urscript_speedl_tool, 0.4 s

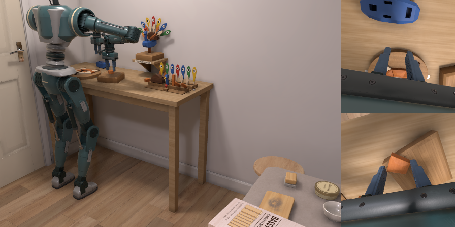R -419 546 2288, -1 100 0, -85 -1 53, 49. L -582 502 2666, 0 100 0, 76 0 -65, 31. Base. Camera 643, 0 36 93, 100 0 0

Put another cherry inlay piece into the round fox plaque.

speedl(in_tool([-0.040, 0.210, -0.002, 0.00, -0.01, -1.36]), a=5) # right
rq_move(147) # right
speedl(in_tool([0.000, 0.000, 0.000, 0.00, 0.00, 0.00]), a=5) # left
rq_move(183) # left
set_base([0.000, 0.000, 0.000])
